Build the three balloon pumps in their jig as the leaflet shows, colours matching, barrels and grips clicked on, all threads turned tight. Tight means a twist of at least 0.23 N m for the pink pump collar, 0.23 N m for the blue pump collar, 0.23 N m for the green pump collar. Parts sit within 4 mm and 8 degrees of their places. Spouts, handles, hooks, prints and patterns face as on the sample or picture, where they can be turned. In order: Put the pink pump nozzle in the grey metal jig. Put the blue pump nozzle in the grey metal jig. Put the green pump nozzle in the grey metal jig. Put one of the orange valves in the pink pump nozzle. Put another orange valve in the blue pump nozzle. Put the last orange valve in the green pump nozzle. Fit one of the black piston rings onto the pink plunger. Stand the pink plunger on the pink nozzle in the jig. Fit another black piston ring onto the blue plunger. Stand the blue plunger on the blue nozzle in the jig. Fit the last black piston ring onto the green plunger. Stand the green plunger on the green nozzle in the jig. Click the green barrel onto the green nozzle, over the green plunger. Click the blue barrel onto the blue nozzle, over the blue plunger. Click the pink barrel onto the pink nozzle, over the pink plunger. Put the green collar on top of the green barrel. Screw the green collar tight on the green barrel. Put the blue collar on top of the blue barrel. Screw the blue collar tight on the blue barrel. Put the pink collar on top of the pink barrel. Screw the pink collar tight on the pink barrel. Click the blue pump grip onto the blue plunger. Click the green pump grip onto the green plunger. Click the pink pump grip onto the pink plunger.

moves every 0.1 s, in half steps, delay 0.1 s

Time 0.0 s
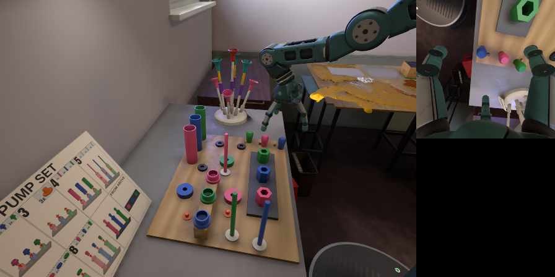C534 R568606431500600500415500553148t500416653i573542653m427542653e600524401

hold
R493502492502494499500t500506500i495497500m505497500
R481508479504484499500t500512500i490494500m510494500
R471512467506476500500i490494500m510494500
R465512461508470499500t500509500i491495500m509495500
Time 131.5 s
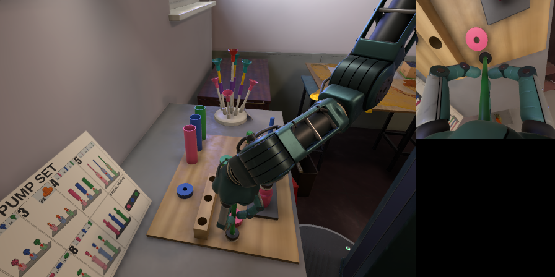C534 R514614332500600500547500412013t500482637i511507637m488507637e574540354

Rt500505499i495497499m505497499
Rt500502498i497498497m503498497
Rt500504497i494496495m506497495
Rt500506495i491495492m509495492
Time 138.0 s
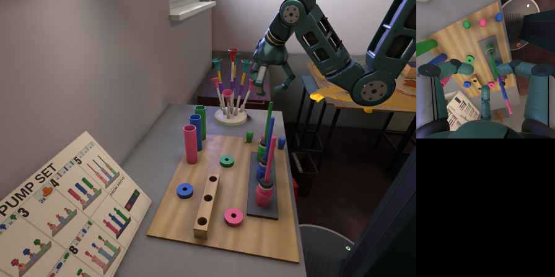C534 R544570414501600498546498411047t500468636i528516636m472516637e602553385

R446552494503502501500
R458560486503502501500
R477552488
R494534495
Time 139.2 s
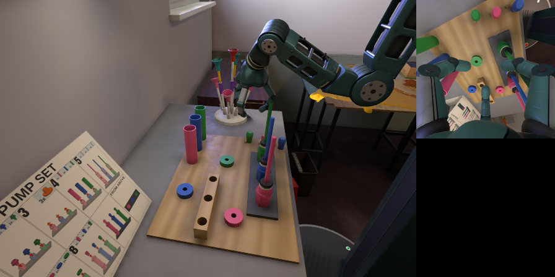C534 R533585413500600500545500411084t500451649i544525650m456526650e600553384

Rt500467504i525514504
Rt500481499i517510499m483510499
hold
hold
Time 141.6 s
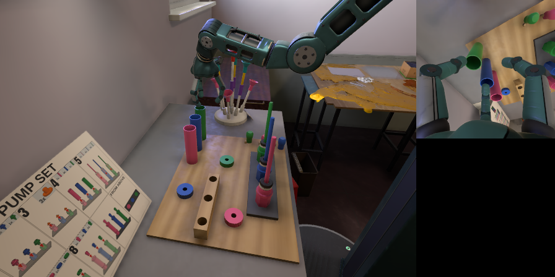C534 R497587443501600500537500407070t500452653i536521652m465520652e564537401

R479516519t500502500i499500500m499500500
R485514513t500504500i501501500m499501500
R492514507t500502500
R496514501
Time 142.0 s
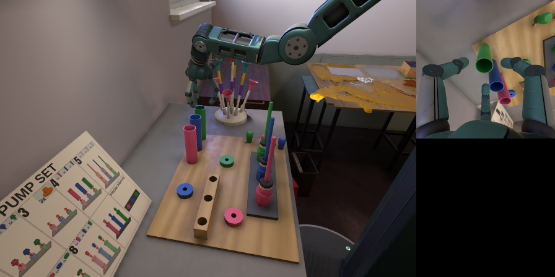C534 R492591447500600500537500407068t500457653i536521652m464521653e559532404

R500510500
hold
R500500500
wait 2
R500516500t500505500i496498500m504497500
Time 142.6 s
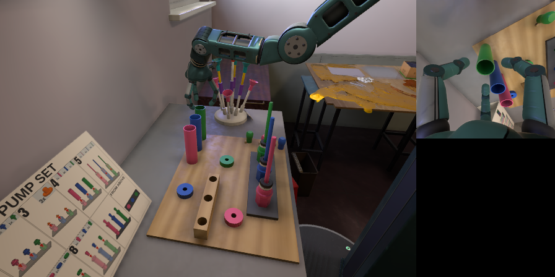C534 R492592447500600500537500407068t500457653i537521652m464521653e559532404

R500532500
R500542500498500501500t500506500i496498500
R498542501t500506500i496498500m505497500
R498538501t500506500i496498500
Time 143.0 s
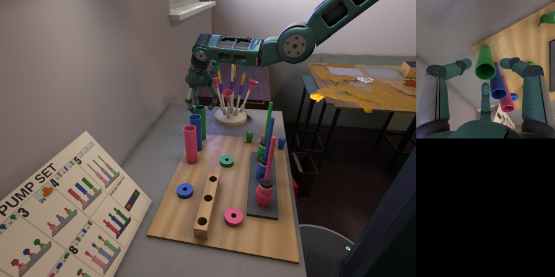C534 R492599447500600500537500407059t500463653i533519652m468519653e558531405

R500532500t500506500i496498500m504497500
R502524499t500506500i496498500m505497500
R500516500t500506500i496498500
Rt500506500i496498500m505497500
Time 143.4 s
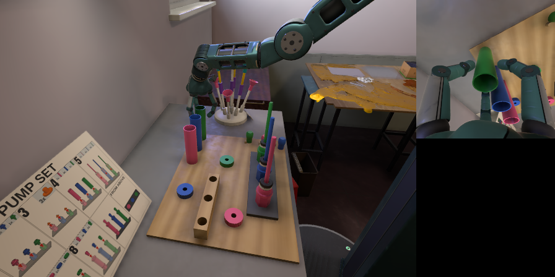C534 R492606447500600499537499407046t500470653i529517652m473516653e556529406

Rt500506500i496498500m505497500
Rt500501500i496498500
Ri496498500m500500499
Rt500510496i491495496m511494495
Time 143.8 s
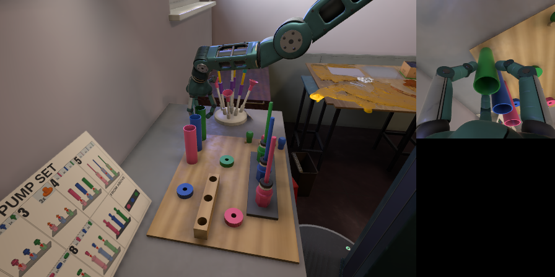C534 R492606447500600500537500407040t500473653i525515653m475514653e556529406

Rt500524489i475486487m527484485
Rt500528486i471483482m532481480
Rt500526487m531482481
Rm531482481
Ri471483483
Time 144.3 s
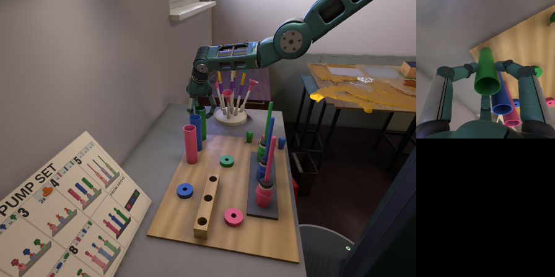C534 R492606447500600500537500407035t500476652i524514652m477513652e556529406

hold
R500496500
R500484500
R500468500
R503450497
R508438491501498502500t500526487i469482481m533481480
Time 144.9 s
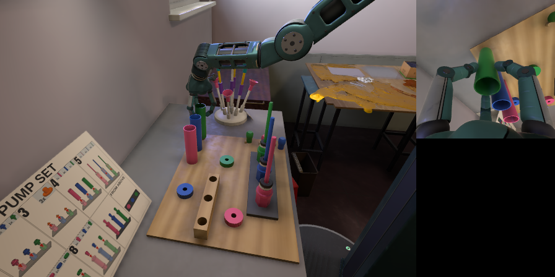C534 R492603447500600500537500407035t500476652i524514652m477513652e557530405

R515442483503496501500t500529484i466480477m536479475
R524456476503496501500t500532481i462479473m539477471
R524476476501498502500t500533480i461478471m540476469
R521490479i461478471
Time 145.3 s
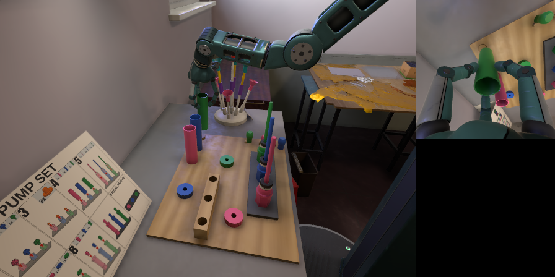C534 R495591444498600501539502408035t500477652i524514652m477513652e564536402

R511498488500498500500i461478471
R503500497
hold
hold
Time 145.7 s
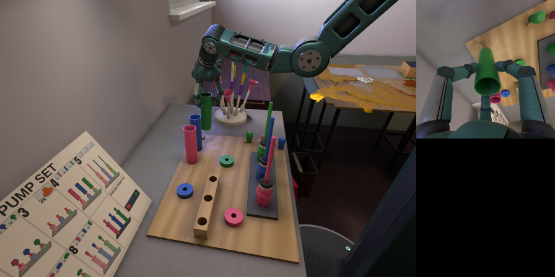C534 R498590441497600501540502408035t500477652i524514652m477513652e567539400

B499500500
B491500500
B478500500
B463500500
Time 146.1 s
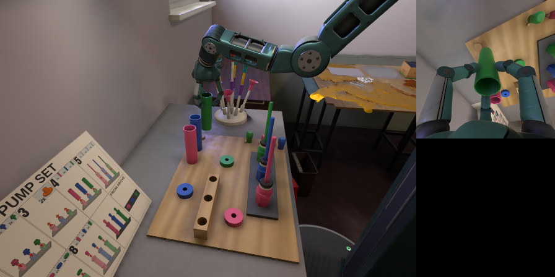C534 R498590441498600501540502408035t500477652i524514652m477513652e568539399

B451500500
B445500500
B444500499
B449500499
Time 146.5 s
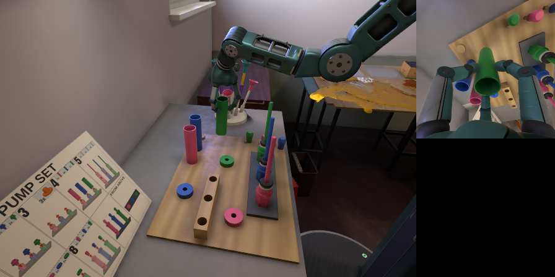C534 R515590430498600501540502408035t500477652i524514652m477513652e584539389

B458500500
B471500500
B486500500
Rt500532481i460478470
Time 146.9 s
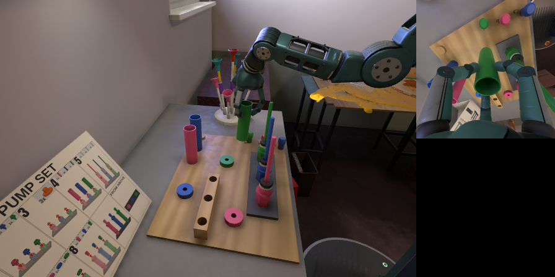C534 R533589420497600501539502408035t500477652i524514652m477513652e601539379

Ri460479470
Ri460479470
Ri460479471
Ri460479471
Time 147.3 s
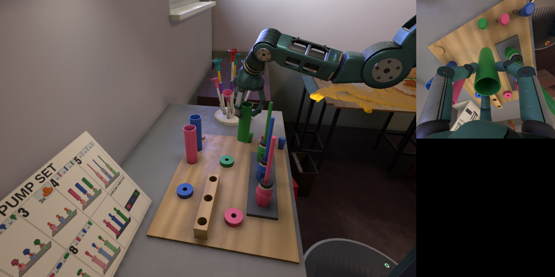C534 R531590421498600501539502408035t500477652i524514651m477513652e601539379

Ri460479471
Ri460479471
Ri460479471
Ri460479471
